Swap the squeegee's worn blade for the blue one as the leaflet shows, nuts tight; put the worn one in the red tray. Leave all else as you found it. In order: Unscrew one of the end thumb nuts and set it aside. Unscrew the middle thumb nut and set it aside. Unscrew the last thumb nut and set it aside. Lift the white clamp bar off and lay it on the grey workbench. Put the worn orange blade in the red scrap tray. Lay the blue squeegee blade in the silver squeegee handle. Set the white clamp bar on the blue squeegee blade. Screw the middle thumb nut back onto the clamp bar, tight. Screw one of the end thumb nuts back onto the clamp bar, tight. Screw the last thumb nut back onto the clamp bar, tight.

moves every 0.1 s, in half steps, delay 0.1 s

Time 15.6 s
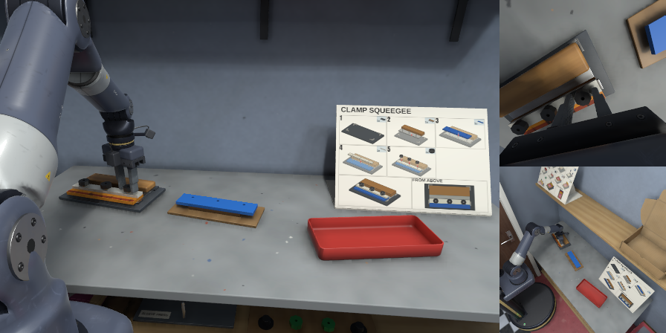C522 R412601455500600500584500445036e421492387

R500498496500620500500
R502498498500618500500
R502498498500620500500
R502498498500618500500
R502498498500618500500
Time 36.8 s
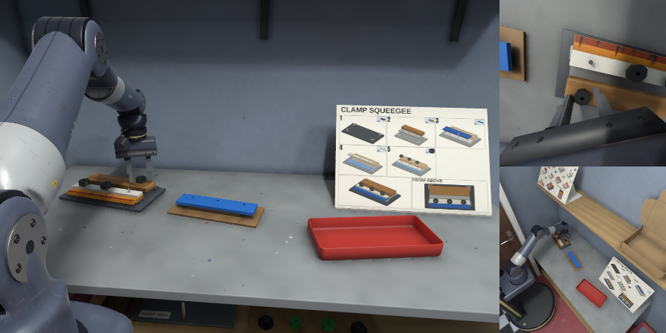C522 R416600469500600500403500475041e423504394

R488466491502542500500
R477482487500578500500
R471494485500596500500
R467496484500606500500
R467498484500610500500
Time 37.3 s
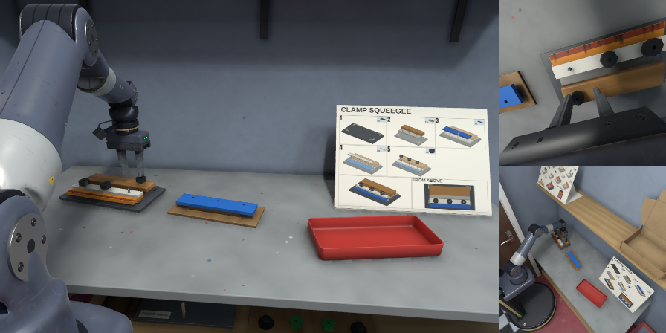C522 R411595467501600500405501532041e421499391

R467500482500610500500
R467500482502608500500
R469498485502608500500
R469498485502610500500
R467498482500610500500
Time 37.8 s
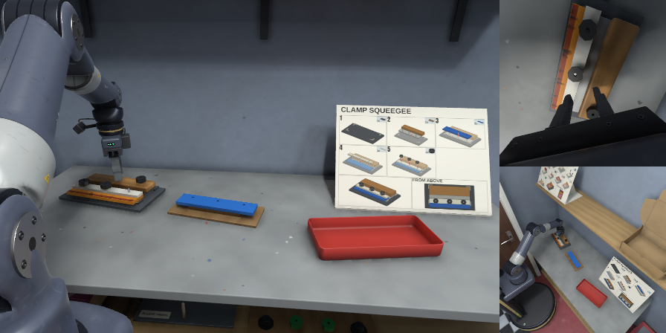C522 R401595463501600500479500598041e416497389

R471498485500600500500
R473498485502592500500
R480498489502570500500
R488498493500546502500
R494498496500522502500
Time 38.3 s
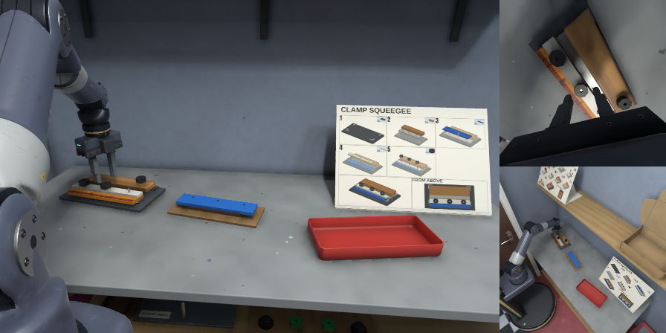C522 R394595460501600500555500583041e413496387

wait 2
R502498498500500500500
hold
R502502498500500500496
R502514498
R502528498502502500500
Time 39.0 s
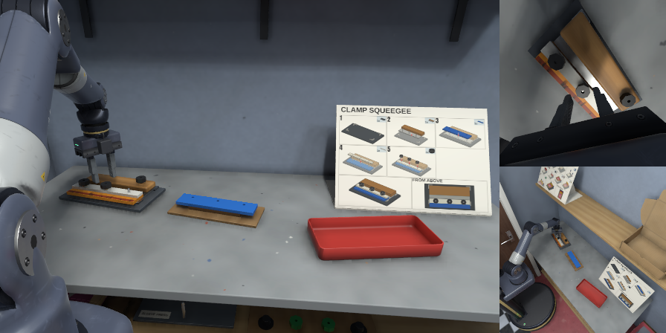C522 R394595459500600500560500580038e412496387

R500530498
R500522498500500500488
R502510498
R502504498
hold
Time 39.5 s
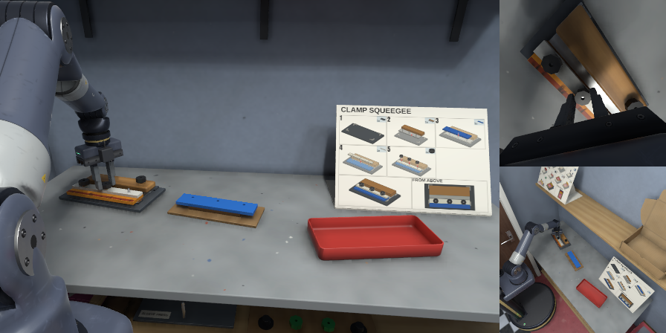C522 R394601459500600500561500579029e412499389

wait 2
R502504498500454500500
R502504498500406500500
R502504498500388500500
R502504498500384500500
R502504498500384500500
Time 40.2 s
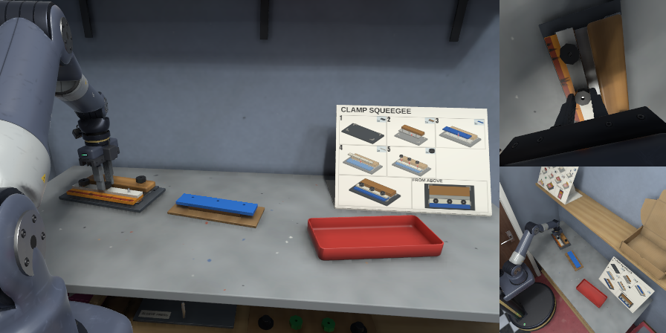C522 R394601459500600500512500599029e412499389

R502504498498386500500
R502504498498386500500
R502504498500386500500
R502504498500386500500
R502504500500382500500
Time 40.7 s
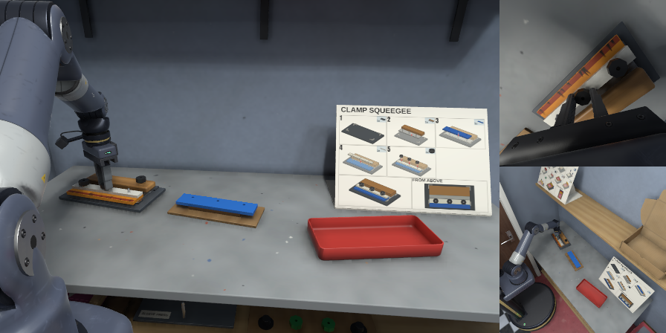C522 R394601459500600500419500559029e412498389

R502504500498384500500
R502504500498384500500
R502502500500386500500
R502502500500386500500
R500502500500386500500
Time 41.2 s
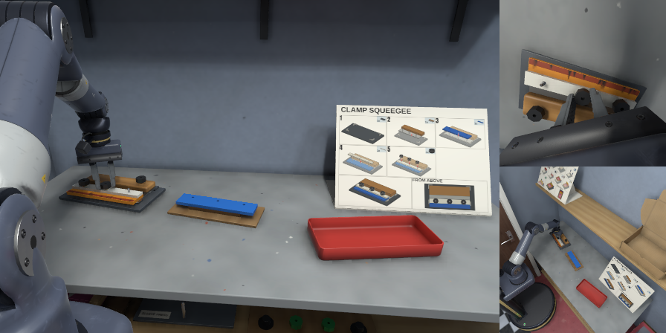C522 R394601459500600500409500458029e412499389

R500502498500386500500
R500502498500386502500
R500502498500386502500
R500502498500386500500
R500502498500384500500
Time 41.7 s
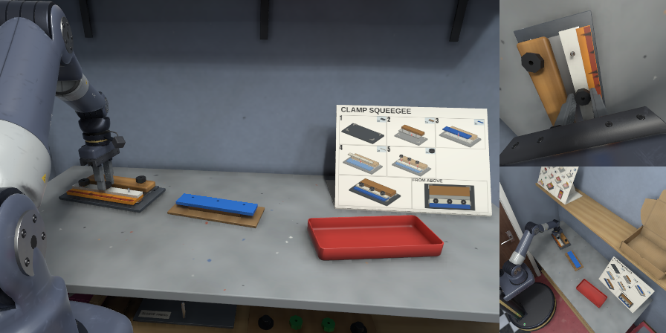C522 R394601459500600500492500400029e412498389

R500502498500384500500
R500502498498384500500
R500502498498386500500
R500502498500388500500
R500502498500418500500
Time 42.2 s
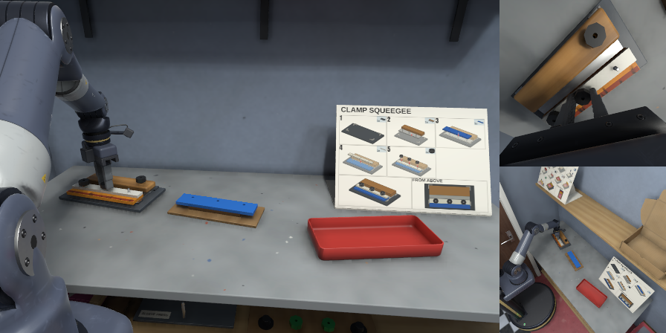C522 R394601460500600500583500445029e412499389

R500502498500452500500
R502502498500478500500
hold
hold
R502498498
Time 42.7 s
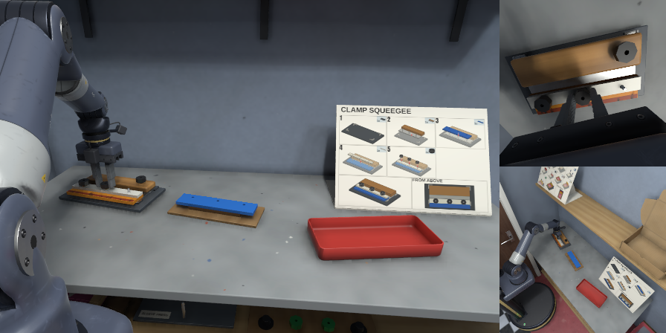C522 R394601460500600500599500484029e412499389

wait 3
R502498498500500500510
R502498498500500500507
hold
R500498498
R500498498500502500500
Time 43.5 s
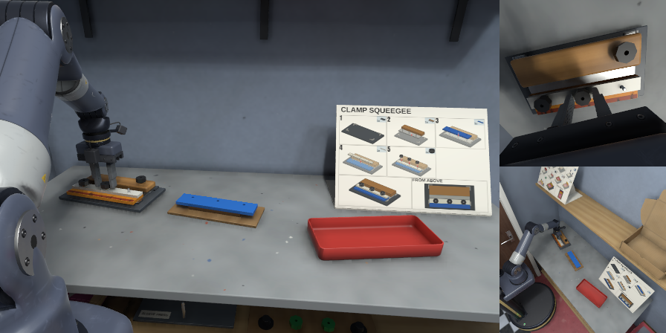C522 R394601460500600500599500484036e412498389

R500500498500538500500
R502502496500586500500
R502502496500614500500
R502500498502620500500
R502498498502618500500
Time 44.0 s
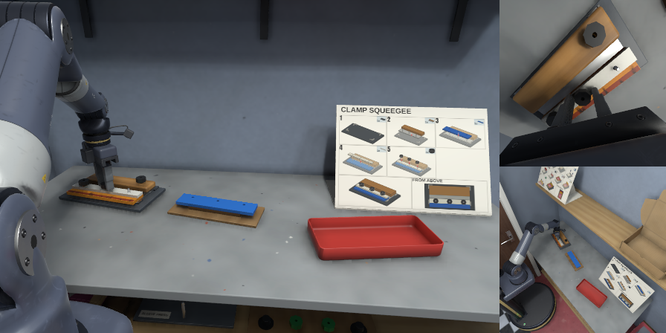C522 R394601459500600500569499428036e412499389

R500498498500620500500
R500498498500620500500
R502498498500620500500
R502498498502618500500
R502498498502620500500
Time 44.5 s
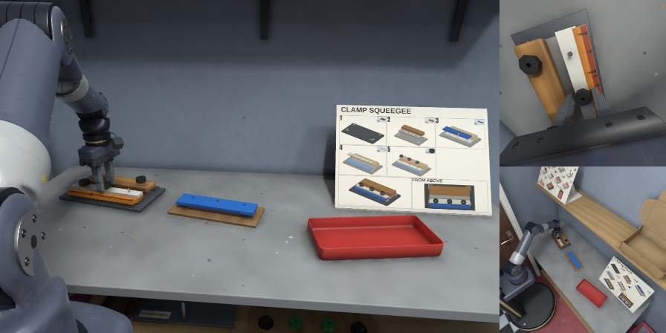C522 R394601459500600500465500406036e412499389

R500498498500620500500
R500498498500620500500
R502498498500620500500
R502498498502620500500
R502498498502618500500
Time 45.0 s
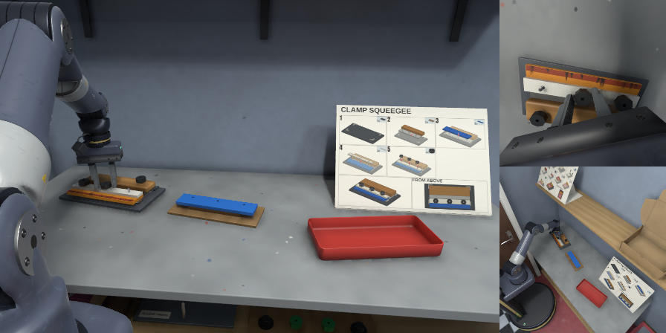C522 R394601460500600500400500490036e412499389

R500498498500618500500
R502498498500618500500
R502498498502620500500
R502498498502620500500
R500498498500622500500
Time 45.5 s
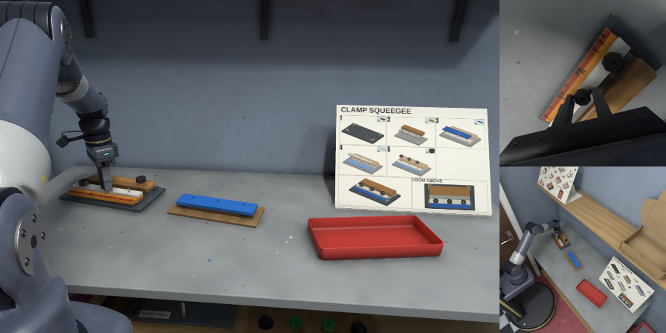C522 R394601460500600500447500585036e412499389

R500498498500620500500
R502498496502618500500
R502498496502618500500
R502498498500616500500
R502498500500590500500
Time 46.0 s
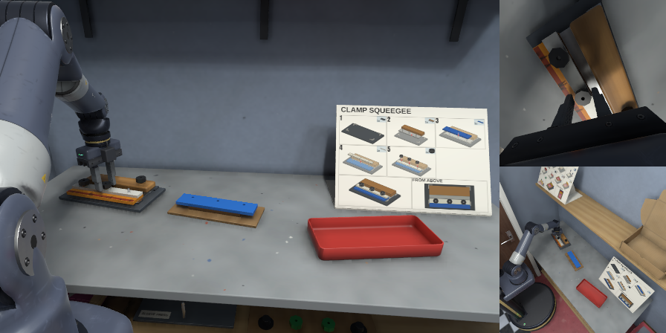C522 R394601459500600500554500584036e412499389

R502498498502556500489
R500498498502528500500
R500498498
hold
R500498498500496500500
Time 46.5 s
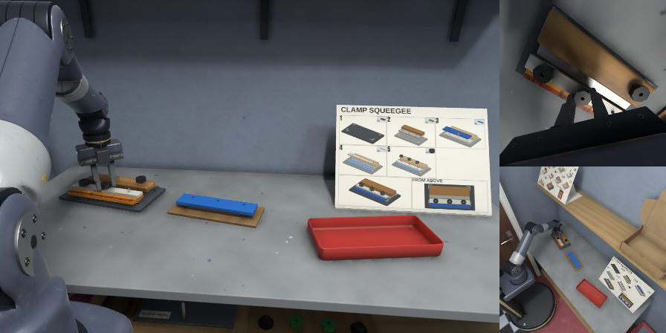C522 R394601459500600500581500559029e412499389

R500498498500460500495
R500498498500412500500
R500498498500388500500
R500498498500382500500
R500498498500382500500
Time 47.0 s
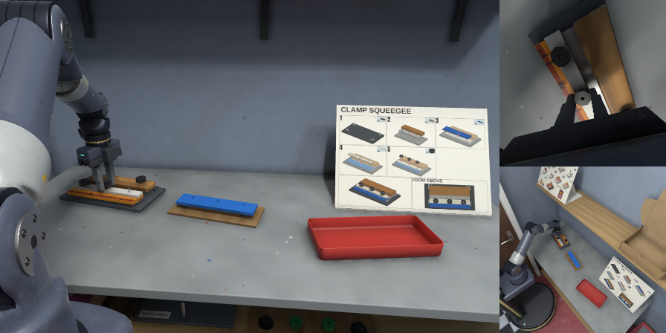C522 R394601459500600500529500596029e412499389

R500498498498380500500
R500498498498380500500
R500498498498380500500
R500498498498380500500
R500498498498380500500
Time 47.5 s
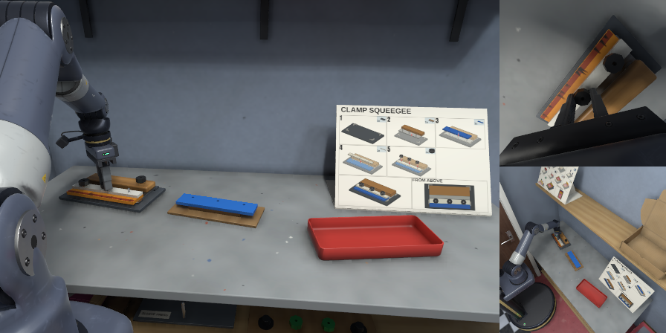C522 R394601460500600500427500568029e412499389

R500498496500380500500
R500498496500380500500
R502498496498378500500
R502498496498380500500
R502498498498382500500
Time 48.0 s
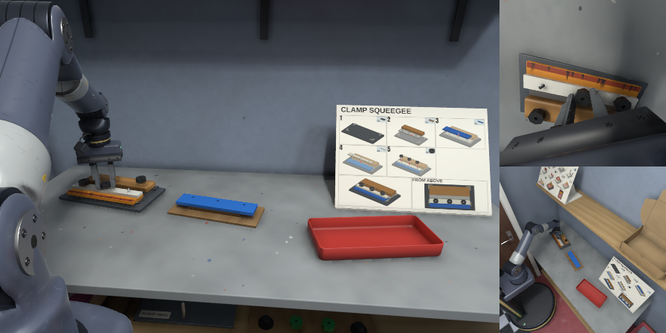C522 R394601460500600500407500464029e412499389

R502498498500380500500
R502498498500380500500
R502498498500380500500
R502498498500380500500
R502498498498380500500
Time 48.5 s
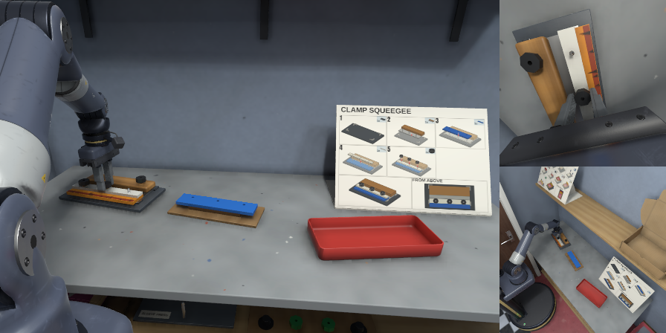C522 R394601459500600500492500400029e412499389

R502498498498380500500
R502498498500378500500
R502498498500378500500
R502498498500384500500
R502498498500410500500
